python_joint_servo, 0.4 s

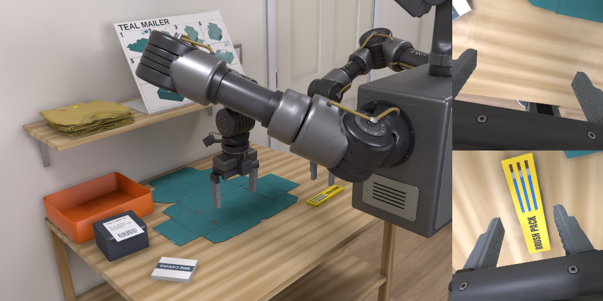R joints 100 19 -119 111 -63 1 -94, 469 -149 76, 0 0 -100, 100 6 0, 58. L joints 120 34 -124 129 -62 4 0, 439 242 175, 8 0 -100, 0 -100 0, 110. Torso joints 729. Camera -368 898 714, 73 -57 -37, -63 -77 -6
right.servo_j([1.754, 0.330, -2.069, 1.929, -1.098, 0.016, -1.643])
right.gripper.move(0.058)
left.servo_j([2.088, 0.590, -2.162, 2.259, -1.084, 0.073, 0.006])
left.gripper.move(0.110)
torso.move(0.729)

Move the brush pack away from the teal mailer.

right.servo_j([1.679, 0.357, -2.109, 1.890, -1.061, -0.052, -1.711])
left.servo_j([2.088, 0.591, -2.162, 2.259, -1.085, 0.073, 0.007])
